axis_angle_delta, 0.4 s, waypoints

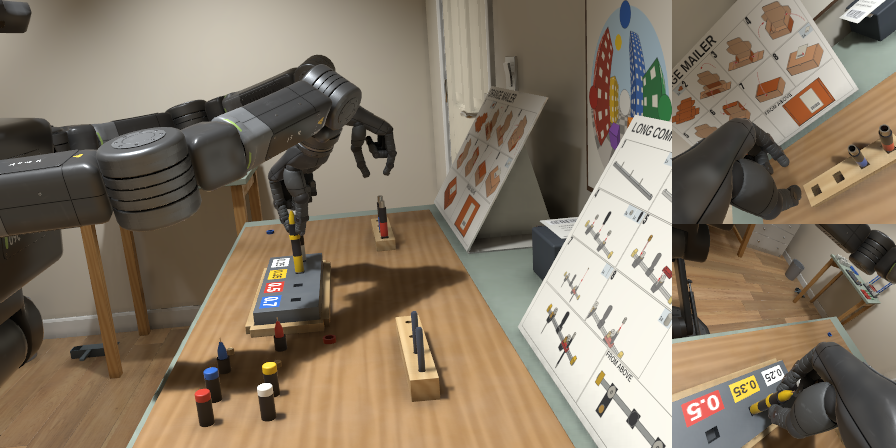R 494 37 120, 0 0 -100, -59 81 0, 5, tips 15 32 125, 16 61 126, 6 44 74, -10 40 66, -21 39 59. L 644 355 139, 0 0 -100, -100 0 0, 13, tips 15 -27 125, 15 -67 125, 6 -43 74, -10 -40 66, -21 -39 60. Base. Camera 581 -996 371, -2 97 -24, 100 0 -10

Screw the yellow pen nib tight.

right position: 0.0 0.0 0.0; rotation: -0.03 -0.02 -1.00 16.6; gripper: 0.0; thumb: 0.1 1.1 -0.4; index: 0.2 -1.2 -0.4; middle: 0.0 0.0 -0.3; ring: 0.0 0.0 -0.3; little: 0.0 0.0 -0.3
left position: 0.0 0.0 0.0; gripper: 1.3; thumb: 0.0 0.0 0.0; index: 0.0 0.0 0.0; middle: 0.0 0.0 0.0; ring: 0.0 0.0 0.0; little: 0.0 0.0 -0.1
base: 0.0 0.0 0.0
